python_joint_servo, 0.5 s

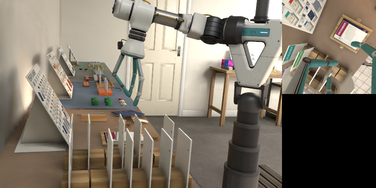R joints 112 55 -112 95 -91 83 84, 567 -309 1003, 15 -15 -98, -69 69 -21, 107, tips 0 23 184, 68 39 199, -68 39 199. Torso joints 370. Base. Camera 1400 329 1222, -82 -54 -19, -56 82 6
arm.servo_j([1.958, 0.964, -1.952, 1.665, -1.592, 1.447, 1.462])
arm.gripper.move(0.107)
arm.move_thumb(0.000, 0.023, 0.184)
arm.move_index(0.068, 0.039, 0.199)
arm.move_middle(-0.068, 0.039, 0.199)
torso.move(0.370)
base.move(0.000, 0.000, 0.000)

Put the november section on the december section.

arm.servo_j([1.952, 0.535, -1.990, 1.645, -1.899, 1.501, 1.888])
